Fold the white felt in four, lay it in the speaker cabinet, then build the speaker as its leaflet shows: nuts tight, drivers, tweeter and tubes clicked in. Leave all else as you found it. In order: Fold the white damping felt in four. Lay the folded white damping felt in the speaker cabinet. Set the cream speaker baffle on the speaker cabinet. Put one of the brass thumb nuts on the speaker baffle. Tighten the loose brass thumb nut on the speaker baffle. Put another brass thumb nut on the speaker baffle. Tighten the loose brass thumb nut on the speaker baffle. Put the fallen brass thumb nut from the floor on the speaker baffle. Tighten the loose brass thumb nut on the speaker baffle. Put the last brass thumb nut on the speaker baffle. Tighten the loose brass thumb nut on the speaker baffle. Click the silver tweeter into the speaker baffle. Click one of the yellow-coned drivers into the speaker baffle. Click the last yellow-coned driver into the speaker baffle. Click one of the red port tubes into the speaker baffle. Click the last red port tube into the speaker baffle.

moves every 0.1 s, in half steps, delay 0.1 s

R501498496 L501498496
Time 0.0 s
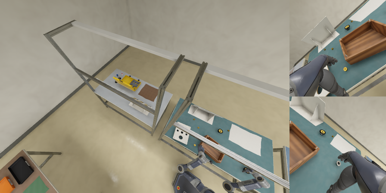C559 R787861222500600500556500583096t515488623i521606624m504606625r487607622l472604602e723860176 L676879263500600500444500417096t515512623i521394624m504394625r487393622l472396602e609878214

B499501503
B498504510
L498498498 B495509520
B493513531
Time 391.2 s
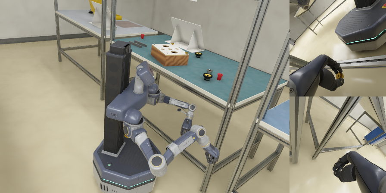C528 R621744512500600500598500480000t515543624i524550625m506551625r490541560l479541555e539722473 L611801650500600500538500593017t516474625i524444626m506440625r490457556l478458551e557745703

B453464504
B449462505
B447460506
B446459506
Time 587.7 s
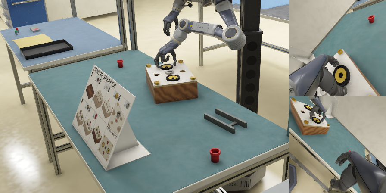C525 R531656811500600500420500439050t514514624i523579625m506580625r490540566l478539559e598622888 L515672711500600500600500510075t515498624i524408625m506408625r490460566l478461560e594624655

L502502499
hold
Lm500500501
Lt500495500i500505500m500505501
hold
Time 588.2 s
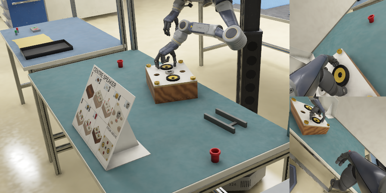C525 R531656811500600500420500440050t514514624i523579625m506580625r490540566l478539559e598622887 L515673712500600500600500510075t515498624i524408625m506408625r490460566l478461560e594624655

Lt500495500i500505500m500505500
Lt499500500i500505500m500505500
Li500501500m500505500
Lm500505500
Lt500499500m500505500
Lt500499500m500501500
Lt500494500i500503500m500502500r500500499l501500499
Lt500488500i499506500m500505499r500500497l501500497
Lt500484500i499509500m500508499
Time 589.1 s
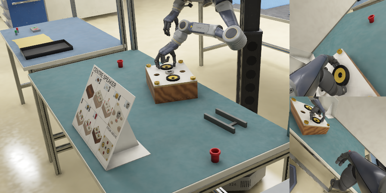C525 R531656811500600500420500440050t514514624i523579625m506580625r490540566l478539559e598622887 L515673711499600500600501510067t515495624i524413625m507412625r490460566l479461560e594624655

Lr500500497l501500497
Lt501485500i499509500m500509500r500500497l501500497
Lr500500497
Lr500500497l500500498
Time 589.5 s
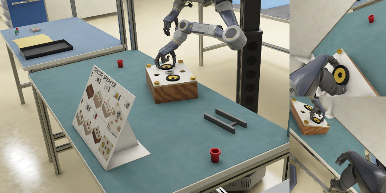C525 R531656811500600500420500440050t514514624i523579625m506580625r490540566l478539559e598622887 L515673712500600500600500510065t515494624i524414625m507413625r490460562l479461556e594624655

L502498499r500500497l500500498
L502494499
L504488500r500499497l500499498
L504486500
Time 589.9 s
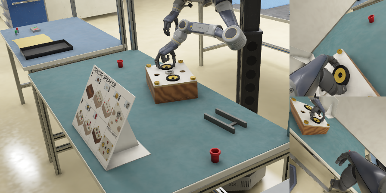C525 R531656811500600500420500440050t514514624i523579625m506580625r490540566l478539559e598622887 L515673711500600500600500510065t515494625i524414625m507413626r490460559l479461553e594624655

hold
L504496499
Lt500491499i500506500m500507499r499498499l500499499
Lt500490498m499508498
R497500499 Li500506499
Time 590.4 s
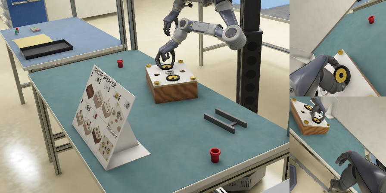C525 R531656811500600500420500440050t514514624i523579625m506580625r490540566l478539559e598622887 L515671711500600500600500509053t516486625i523419625m507416626r490459557l479460552e594624654

R479504495500504500500 Lt500493499i500504500m499506499r500501502l500500501
R455508489500508500500 L503498501t499500500i500499500m500502500r500502506l501502505
R430510484500510500500 L503488501t499505500i500496500m500499500r500501505l501502507
R411512480500514500500 L503478501r500501504
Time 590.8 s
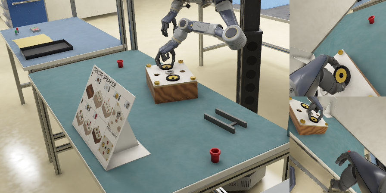C525 R526657810501600500419500442050t514514624i523579625m506580625r490540566l478539559e593624886 L515671711500600500600500510053t516486624i523419626m506416626r490459558l478459553e594624654

R402512477500516500500 L502476499t500505500r500500502l500500504
R399512476501516502500e408504466 L502480499r500500502l500500502
R397510477501516502500e412496465 L502488499t500501500r500500502
R397510477501516502500e417494461 Lr500500502
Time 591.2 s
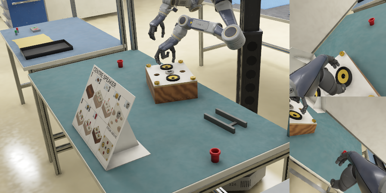C525 R505660805501600500413501451050t514514624i523579625m506580625r490540566l478539559e572626880 L515666712500600500600500510060t515491624i523416625m506416625r490460563l479461559e593623654

R397510477499516503500e422490459 L503498501r500500502
R397510477499516503500e425486455
R396510479501516504500e428484450 Lr500500501
R396514479501516504500e432482444
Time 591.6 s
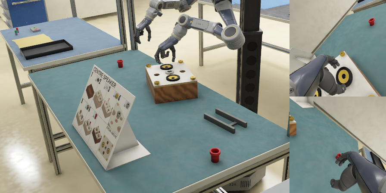C525 R482662800502600500408502462050t514514624i523579625m506580625r490540566l478539559e555624870 L515666711500600500600500510060t515491624i523416625m506416625r490460565l479461559e592623654

R397516477499516503500e437480440
R398518479499516503500e439478435
R398522479499516503500e443478428
R402528479501516504500e449480421
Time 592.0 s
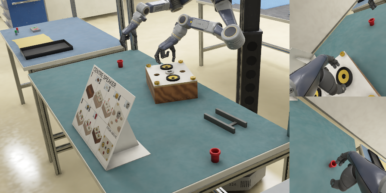C525 R459666795502600500404502473050t514514624i523579625m506580625r490540566l478539559e540619857 L515666711500600500600500510060t515491624i523416625m506416625r490460566l479461559e592622654

R420540485501510504500e461486425
R441546490
R466544496
R487536500
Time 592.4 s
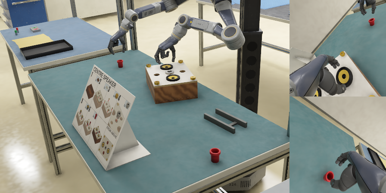C525 R441675791502600500402502480050t514514624i523579625m506580625r490540566l478539559e531616841 L515666711500600500600500510060t515491624i523416625m506416625r490460566l479461559e592622654

R498520505
hold
hold
hold
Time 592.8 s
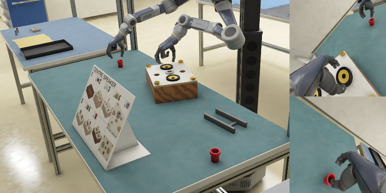C525 R439680790501600500402501480050t514514624i523579625m506580625r490540566l478539559e531617838 L515666711500600500600500510060t515491624i523416625m506416625r490460566l479461559e593622654

hold
hold
R503498503
hold
R503498503
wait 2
R516512509
R527526515
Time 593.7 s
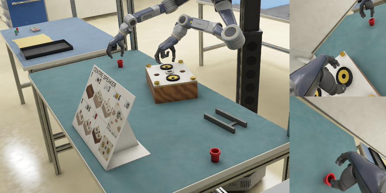C525 R439680791500600500402500480050t514514624i523579625m506580625r490540566l478539559e531617838 L515666711500600500600500510060t515491624i523416625m506416625r490460566l479461559e593622654

R523532515
R514530508
R508530503
R504528500
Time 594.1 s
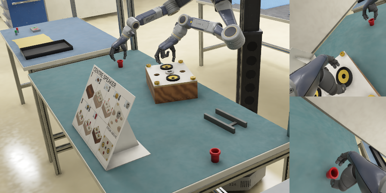C525 R443686793500600500402500480050t514514624i523579625m506580625r490540566l478539559e534622841 L515666712500600500600500510060t515491624i523416625m506416625r490460566l479461559e593622654

R503516501
hold
hold
R503496503t501504500i500496500m500496500 L500484504500502500500
